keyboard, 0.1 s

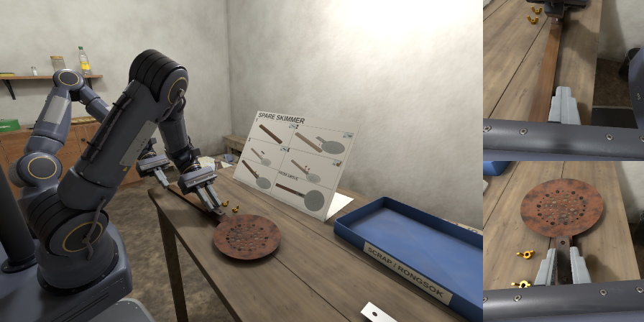R -93 357 584, 55 62 -56, -71 0 -70, 19. L -288 361 740, 59 57 -57, -69 0 -72, 0. Base. Camera 400, -1 35 94, 100 3 0

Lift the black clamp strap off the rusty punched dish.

R> r5 x10
